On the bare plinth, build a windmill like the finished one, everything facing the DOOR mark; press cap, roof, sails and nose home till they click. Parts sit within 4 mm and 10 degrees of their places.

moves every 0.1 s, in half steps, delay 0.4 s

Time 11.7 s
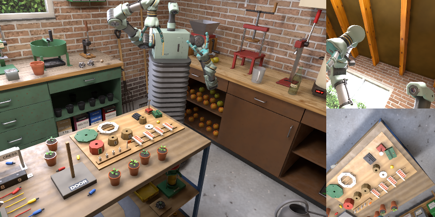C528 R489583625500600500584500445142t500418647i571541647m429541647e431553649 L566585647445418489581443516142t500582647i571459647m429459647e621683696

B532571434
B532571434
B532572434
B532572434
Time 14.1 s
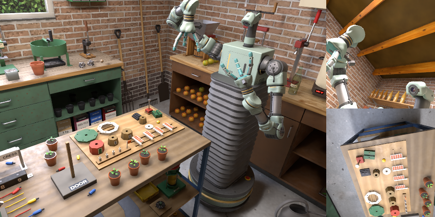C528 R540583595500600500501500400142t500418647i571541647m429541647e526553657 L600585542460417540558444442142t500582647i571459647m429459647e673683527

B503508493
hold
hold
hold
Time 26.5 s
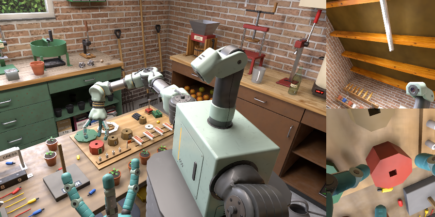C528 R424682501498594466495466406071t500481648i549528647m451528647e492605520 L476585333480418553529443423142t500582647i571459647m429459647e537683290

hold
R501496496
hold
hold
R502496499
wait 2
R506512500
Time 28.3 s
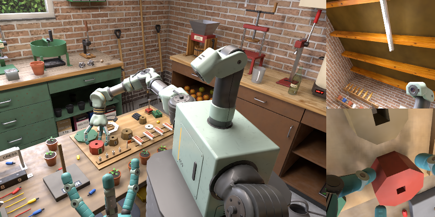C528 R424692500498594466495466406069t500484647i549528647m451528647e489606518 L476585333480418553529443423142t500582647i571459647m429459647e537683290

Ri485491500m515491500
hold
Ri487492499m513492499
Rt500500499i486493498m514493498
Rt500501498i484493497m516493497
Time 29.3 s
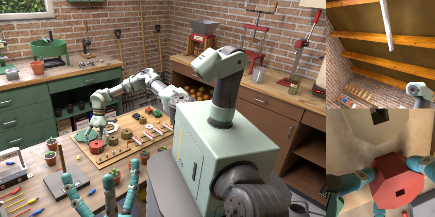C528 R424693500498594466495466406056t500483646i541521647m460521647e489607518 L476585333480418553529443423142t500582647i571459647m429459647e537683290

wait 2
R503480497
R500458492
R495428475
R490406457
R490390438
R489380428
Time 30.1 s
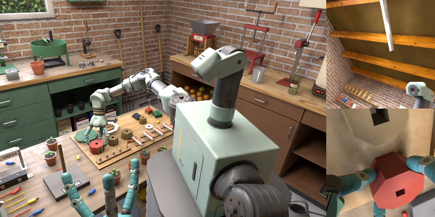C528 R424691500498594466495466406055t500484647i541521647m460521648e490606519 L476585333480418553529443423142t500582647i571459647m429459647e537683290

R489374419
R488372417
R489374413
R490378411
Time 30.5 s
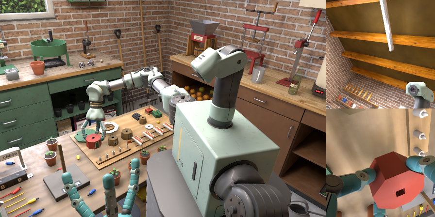C528 R422674491498594466495466406055t500484647i541521648m460521648e492604520 L476585333480418553529443423142t500582647i571459647m429459647e537683290

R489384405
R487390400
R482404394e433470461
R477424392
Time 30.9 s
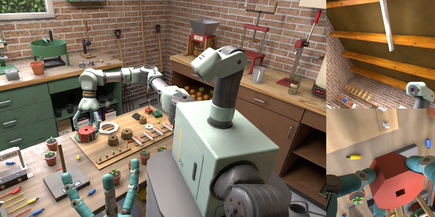C528 R419653477498594466495466406055t500484647i541521648m460521648e488602518 L476585333480418553529443423142t500582647i571459647m429459647e537683290

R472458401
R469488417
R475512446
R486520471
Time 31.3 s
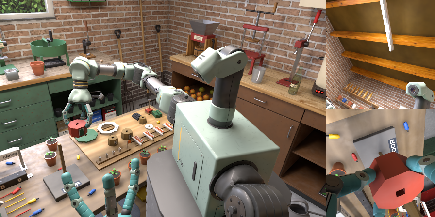C528 R416638462498594466495466406055t500484647i541521648m460521648e480599514 L476585333480418553529443423142t500582647i571459647m429459647e537683290

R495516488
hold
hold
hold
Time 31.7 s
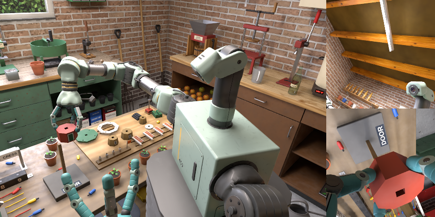C528 R411637449498594466495466406055t500484647i541521648m460521648e469596507 L476585333480418553529443423142t500582647i571459647m429459647e537683290

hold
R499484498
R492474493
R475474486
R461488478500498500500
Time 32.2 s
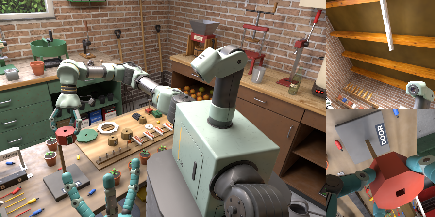C528 R410638448498594466495466406055t500484647i541521648m460521648e469597507 L476585333480418553529443423142t500582647i571459647m429459647e537683290

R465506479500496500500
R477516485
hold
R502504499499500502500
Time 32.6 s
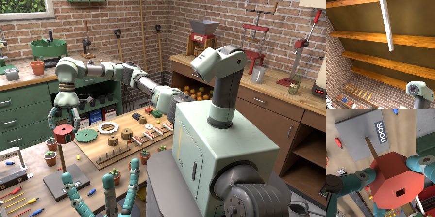C528 R408635447498594466495466406055t500484647i541521648m460521648e466595504 L476585333480418553529443423142t500582647i571459647m429459647e537683290

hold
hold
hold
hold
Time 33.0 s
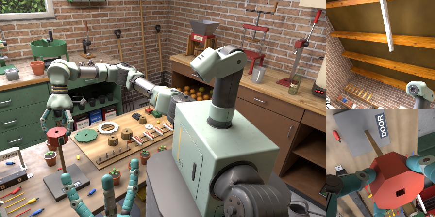C528 R403638445499594466497466406055t500484647i541521648m460521648e463596502 L476585333480418553529443423142t500582647i571459647m429459647e537683290

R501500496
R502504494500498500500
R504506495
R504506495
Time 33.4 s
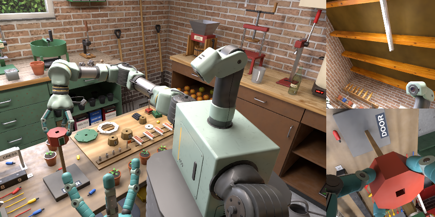C528 R404638445498594466497466406055t500484647i541521648m460521648e463596502 L476585333480418553529443423142t500582647i571459647m429459647e537683290

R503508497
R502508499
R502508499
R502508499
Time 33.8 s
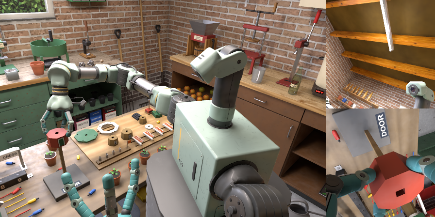C528 R403639444499594466497466406055t500484647i541521648m460521648e463596502 L476585333480418553529443423142t500582647i571459647m429459647e537683290

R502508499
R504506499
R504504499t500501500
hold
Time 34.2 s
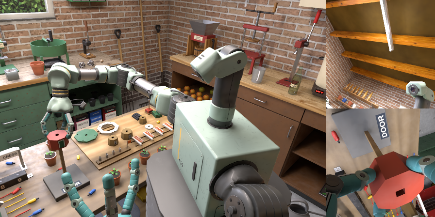C528 R403641444499594466497466406055t500484647i541521648m460521648e463597502 L476585333480418553529443423142t500582647i571459647m429459647e537683290

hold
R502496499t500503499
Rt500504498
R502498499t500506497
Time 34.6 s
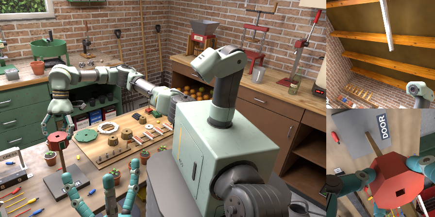C528 R404643444499594466497466406056t500484647i541521648m460521648e463598502 L476585333480418553529443423142t500582647i571459647m429459647e537683290

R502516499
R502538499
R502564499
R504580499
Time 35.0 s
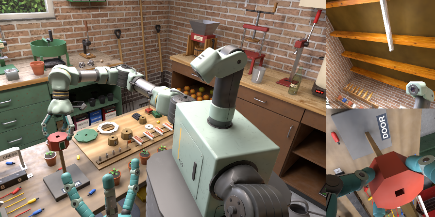C528 R403643444499594466497466406055t500484647i541521648m460521648e463598502 L476585333480418553529443423142t500582647i571459647m429459647e537683290

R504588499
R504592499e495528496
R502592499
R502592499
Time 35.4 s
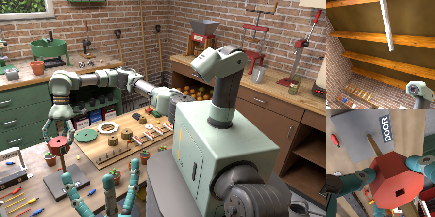C528 R403652444499594466498466406055t500484647i541521648m460521648e464602502 L476585333480418553529443423142t500582647i571459647m429459647e537683290

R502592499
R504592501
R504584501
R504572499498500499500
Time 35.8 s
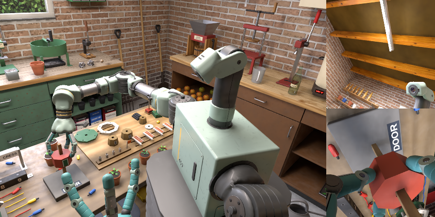C528 R403669444499594466497466406055t500484647i541521648m460521648e464607502 L476585333480418553529443423142t500582647i571459647m429459647e537683290

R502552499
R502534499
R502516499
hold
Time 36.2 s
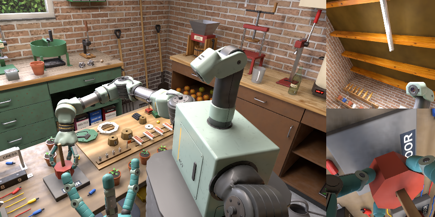C528 R404684444499594465497465406055t500484647i541521648m460521648e463613501 L476585333480418553529443423142t500582647i571459647m429459647e537683290

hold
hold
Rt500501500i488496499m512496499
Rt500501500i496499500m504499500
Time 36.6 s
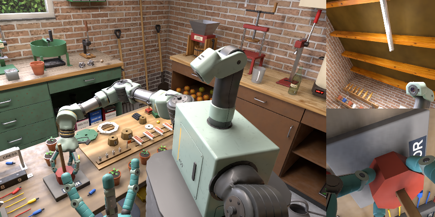C528 R404689444499594465497465406055t500484647i541521648m460521648e463615500 L476585333480418553529443423142t500582647i571459647m429459647e537683290

Rt500499500i501500500m499500500
Rt500498500i502501500m498501500
Rt500497500i502502500m497502500
Rt500496500i503502500m497502500
Rt500481499i509507499m491507499
Rt500470500i515510499m486510499
Rt500464500i519513499m481513499
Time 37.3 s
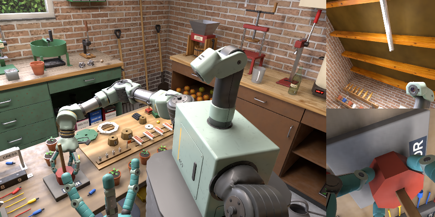C528 R404689444499594465497465406061t500481647i543522648m457522648e463615500 L476585333480418553529443423142t500582647i571459647m429459647e537683290

Rt500467499i520513499m479513499
Rt500474499m486509499
Rt500475499
Rt500478498
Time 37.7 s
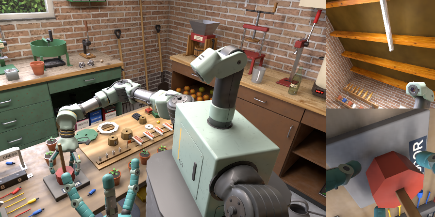C528 R404689444499594465497465406095t500457647i554530648m446530648e463615500 L476585333480418553529443423142t500582647i571459647m429459647e537683290

hold
R503508505501500498500t500487495
hold
hold
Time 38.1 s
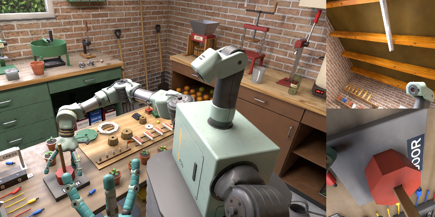C528 R403687444499594465497465406142t500425649i571541646m429541646e462614500 L476585333480417553529444423142t500582647i571459647m429459647e537683290

hold
R506498502t500498499
R506482500t500499500
R504456499
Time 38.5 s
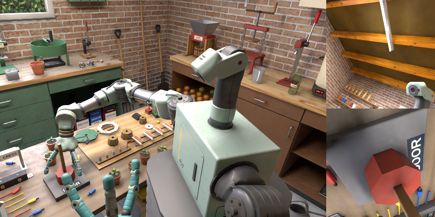C528 R403688444499594466497466406142t500415645i571541647m429541647e462614500 L476585333480418553529443423142t500582647i571459647m429459647e537683290

R502418499t500501501
R502386499t500503502
R503362497t500503501
R503348497
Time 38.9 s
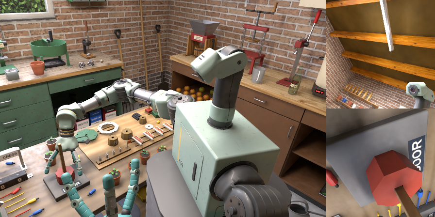C528 R404686444500594466497466406142t500414645i571541647m429541647e463614500 L476585333480418553529443423142t500582647i571459647m429459647e536683290

R503340497t500501500
R505348504501504498500
R508398534504520493500
R514460569510542486500
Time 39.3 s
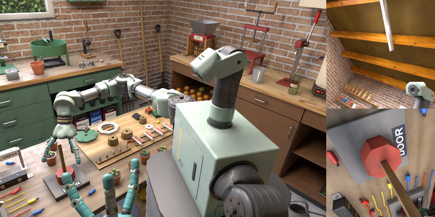C528 R403665444499594465497465406142t500417646i571541647m429541647e464606502 L476585333480418553529443423142t500582647i571459647m429459647e537683290

R520522605514562481500e540498533
R523558622517572480500
R525574631517576480500
R525578631519578481500
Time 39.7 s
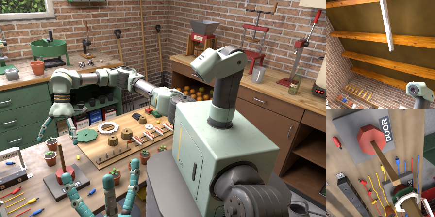C528 R404646449499595468487468406142t500417646i571541647m429541647e465599504 L476585333480418553529443423142t500582647i571459647m429459647e537683290

R525578631518580482500
R525578631517580484500
R524578633518582489500
R526576633517580491500
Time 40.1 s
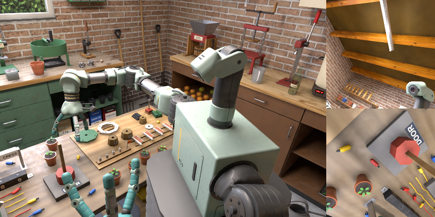C528 R408656468499597476450478416142t500417646i571541647m429541647e472601509 L476585334480418553529443423142t500582647i571459647m429459647e537683290

R525574629519580493500
R525570623516576495500
R521562609516568496500
R518552591513556498500
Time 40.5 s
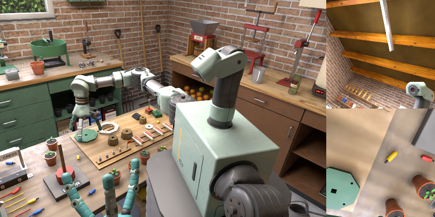C528 R412672494499599488412493453142t500417646i571541647m429541647e482604515 L476585333480418553529443423142t500582647i571459647m429459647e537683290

R513538567511542499500
R511526545508528500500
R507512525504516501500
hold
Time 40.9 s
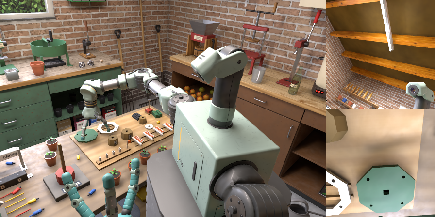C528 R416683514499600497400499493142t500417646i571541647m429541647e485606516 L476585333480418553529443423142t500582647i571459647m429459647e537683290

hold
hold
Rt500503500i502501499m498501499
Rt500509503
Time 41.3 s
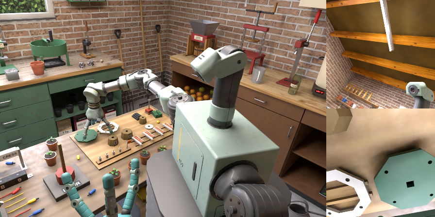C528 R417687520499600500400499506142t500417646i571541647m429541647e485607517 L476585333480418553529443423142t500582647i571459647m429459647e537683290

Rt500525507
Rt500525506
Rt500525504
Rt500526501
Rt500526500
Rt500525497
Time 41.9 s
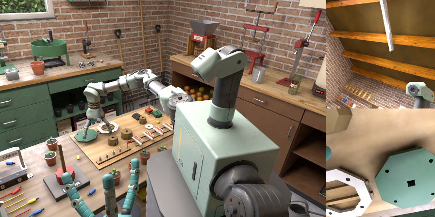C528 R417687520499600500400499506139t500435652i573542646m427542646e485607517 L476585333480418553529443423142t500582647i571459647m429459647e537683290

Rt500523495
Rt500517495
Rt500512495
hold
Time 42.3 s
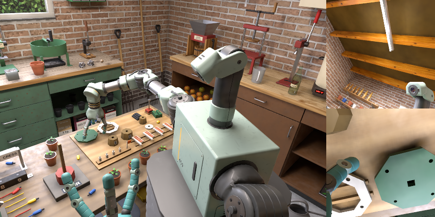C528 R417687520499600500400499506117t500468654i573542646m427542646e485607517 L476585333480418553529443423142t500582647i571459647m429459647e537683290

Rt500502499
R502498499
R502510499
R502524499
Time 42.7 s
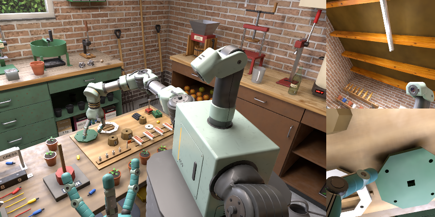C528 R417687520499600500400499506103t500489647i573542646m427542646e485607517 L476585333480418553529443423142t500582647i571459647m429459647e537683290

R502536499499500502500
R501542498
R498536499
R496526499
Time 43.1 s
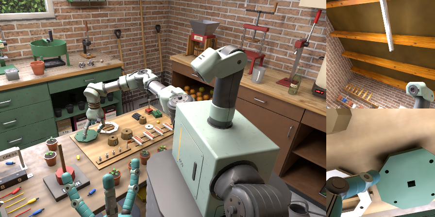C528 R417689520499600500400499506102t500490647i573542646m427542646e485607516 L476585333480418553529443423142t500582647i571459647m429459647e537683290

R496512499
hold
hold
hold
